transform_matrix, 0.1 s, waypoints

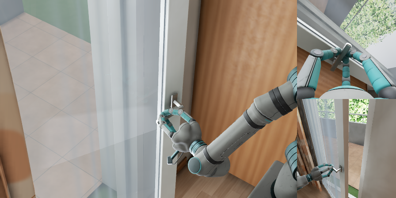R 528 80 1051, 95 -32 0, 5 16 99, 9, tips 0 -29 178, 5 2 177, -7 2 177. Camera -196 1170 2302, 44 -60 -67, -80 -60 1
matrix: 0.318 0.052 0.947 0.528 0.932 0.164 -0.322 0.080 -0.172 0.985 0.004 1.051; gripper: 0.009; thumb: 0.000 -0.029 0.178; index: 0.005 0.002 0.177; middle: -0.007 0.002 0.177

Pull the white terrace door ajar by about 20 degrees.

matrix: 0.338 0.060 0.939 0.515 0.925 0.163 -0.344 0.087 -0.174 0.985 0.000 1.050; gripper: 0.022; thumb: 0.000 0.001 0.161; index: -0.027 -0.016 0.146; middle: 0.026 -0.016 0.146
